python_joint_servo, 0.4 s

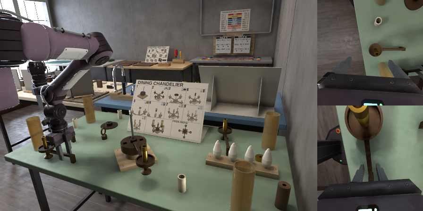R joints 84 -6 -126 95 -55 -10 -90, 308 49 812, 0 0 -100, 98 18 0, 34. L joints 110 67 -128 108 -69 1 -55, 427 351 953, 0 0 -100, -6 -100 0, 110. Torso joints 805. Base. Camera -135 -763 1308, 78 53 -33, 55 -84 -5
right.servo_j([1.460, -0.100, -2.205, 1.665, -0.960, -0.170, -1.576])
right.gripper.move(0.034)
left.servo_j([1.927, 1.169, -2.241, 1.880, -1.203, 0.023, -0.963])
left.gripper.move(0.110)
torso.move(0.805)
base.move(0.000, 0.000, 0.000)

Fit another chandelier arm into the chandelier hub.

right.servo_j([1.445, -0.096, -2.201, 1.655, -0.964, -0.179, -1.588])
right.gripper.move(0.000)
left.servo_j([1.924, 1.167, -2.242, 1.878, -1.200, 0.023, -0.963])
torso.move(0.806)
